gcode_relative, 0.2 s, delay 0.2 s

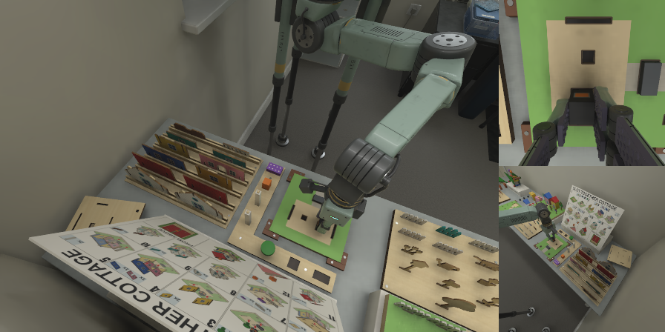R 736 217 44, 1 0 -100, -100 1 -1, 23. Base. Camera 1011 145 621, -50 -24 -83, -43 90 -1

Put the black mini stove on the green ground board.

G91 G1 X0.0 Y0.2 Z-1.6 A0.0 B0.0 C0.0 S0.1
